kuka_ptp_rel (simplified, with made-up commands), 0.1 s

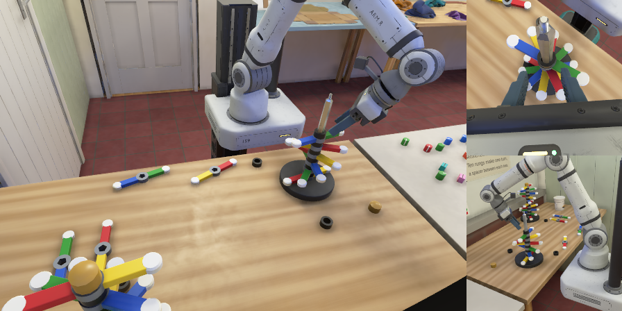R joints -20 20 100 -12 91 -20, 454 92 1114, -40 -36 -84, -67 74 0, 47. Torso joints 520. Base. Camera 983 -379 1522, -73 26 -63, 30 95 5

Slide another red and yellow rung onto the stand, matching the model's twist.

PTP_REL {A1 1.69, A2 0.73, A3 -1.66, A4 1.27, A5 1.16, A6 1.89}
